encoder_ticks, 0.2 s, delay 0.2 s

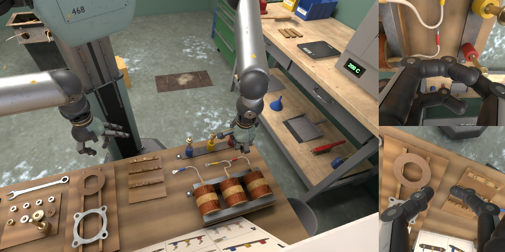R joints 77 47 -112 138 -74 -29 90, 282 -202 156, 0 0 -100, 3 100 0, 22, tips 0 -20 145, 23 102 129, 0 19 146, -23 102 129. L joints 86 17 -120 67 -67 4 115, 599 197 130, -2 14 -99, -89 44 8, 18, tips 0 19 129, 23 22 97, 0 -17 131, -23 22 98. Torso joints 894. Base. Camera 778 -255 762, -45 46 -77, 69 72 3
2928,2587,768,3619,1203,1714,3071,22,0,-20,145,23,102,129,0,19,146,-23,102,129,3032,2246,688,2809,1283,2098,3359,18,0,19,129,23,22,97,0,-17,131,-23,22,98,894,0,0,2048

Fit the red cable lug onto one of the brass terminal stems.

2928,2587,768,3618,1203,1714,3070,22,0,-20,145,23,103,129,0,19,146,-23,103,129,2977,2217,679,2724,1313,2099,3342,17,0,18,128,23,22,98,0,-17,131,-23,22,98,894,0,0,2048
